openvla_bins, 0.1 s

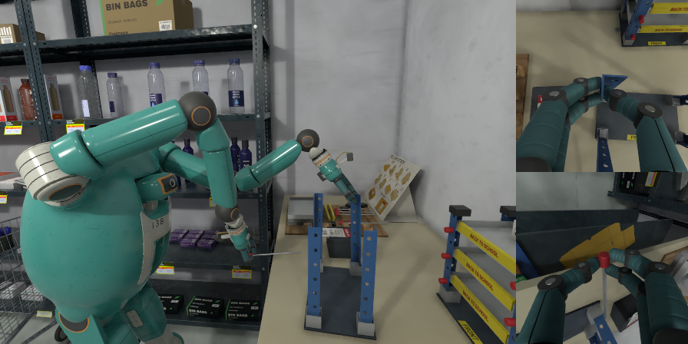R -25 281 973, 27 73 63, -3 -64 76, 7, tips 0 -10 145, 12 16 146, -12 11 147. L 301 85 904, 62 78 4, -22 22 -95, 0, tips 0 6 144, 12 -6 145, -12 -6 146. Base. Camera 539, -3 -98 -21

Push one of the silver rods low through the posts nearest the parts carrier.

130 124 134 138 138 134 1 128 128 128 128 128 128 128 128 128 128 128 128 128 128 128 0 128 128 128 128 128 128 128 128 128 128 128 128
